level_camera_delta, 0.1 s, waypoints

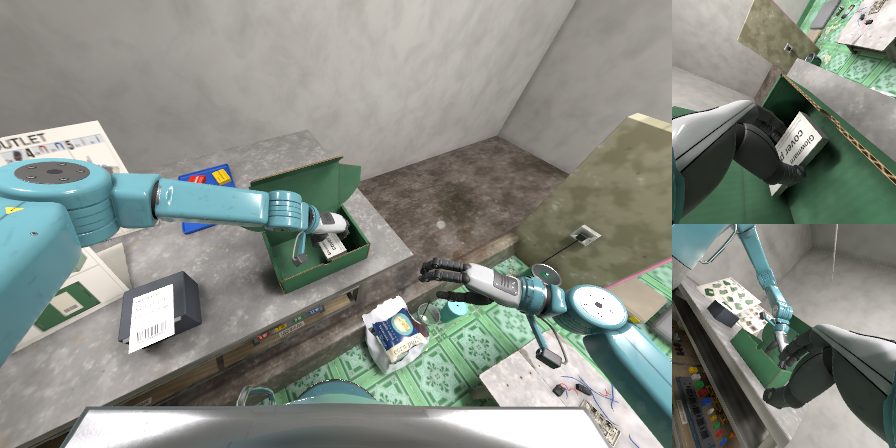R 204 440 198, -61 74 29, -67 -67 32, 50, tips 15 14 124, 21 79 126, 4 80 125. L -20 503 361, -11 97 22, -90 0 -44, 53, tips 15 -12 124, 21 -80 125, 4 -80 125. Base. Head 0 50. Camera 1391, 0 77 64, 100 0 0

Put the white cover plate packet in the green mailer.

R500500500500500500501t500499500i500500500m500500500 L499518500500500500485t500492500i499506500m500503500 B500499501 E501501
